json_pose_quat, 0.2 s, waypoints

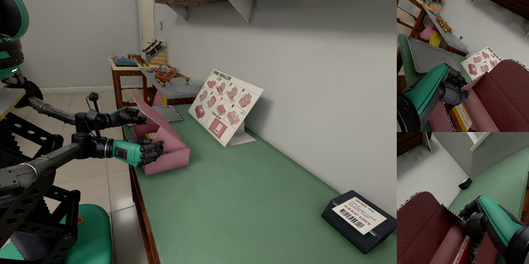R 447 -185 117, 93 32 -16, 33 -95 1, 0, tips 17 41 124, 22 55 126, 5 54 126, -13 52 121, -19 51 108. L 447 39 110, 93 -33 -17, -34 -94 0, 8, tips 15 -34 124, 21 -57 125, 3 -57 127, -12 -54 121, -16 -51 107. Base. Camera 312 -688 457, 43 76 -49, 89 -44 9
{"right": {"position": [0.447, -0.185, 0.117], "rotation": [0.102, -0.750, -0.130, -0.641], "gripper": 0.000, "thumb": [0.017, 0.041, 0.124], "index": [0.022, 0.055, 0.126], "middle": [0.005, 0.054, 0.126], "ring": [-0.013, 0.052, 0.121], "little": [-0.019, 0.051, 0.108]}, "left": {"position": [0.447, 0.039, 0.110], "rotation": [0.110, 0.755, -0.132, 0.633], "gripper": 0.008, "thumb": [0.015, -0.034, 0.124], "index": [0.021, -0.057, 0.125], "middle": [0.003, -0.057, 0.127], "ring": [-0.012, -0.054, 0.121], "little": [-0.016, -0.051, 0.107]}, "base": [0.000, 0.000, 0.000]}

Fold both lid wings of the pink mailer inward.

{"right": {"position": [0.447, -0.183, 0.109], "rotation": [0.109, -0.752, -0.137, -0.636], "thumb": [0.022, 0.069, 0.110], "index": [0.019, 0.032, 0.115], "middle": [0.005, 0.044, 0.120], "ring": [-0.012, 0.049, 0.120], "little": [-0.050, 0.057, 0.109]}, "left": {"position": [0.448, 0.038, 0.105], "rotation": [0.111, 0.758, -0.132, 0.629], "gripper": 0.038, "thumb": [0.015, -0.017, 0.124], "index": [0.021, -0.076, 0.124], "middle": [0.003, -0.076, 0.125], "ring": [-0.013, -0.079, 0.121], "little": [-0.030, -0.084, 0.107]}}
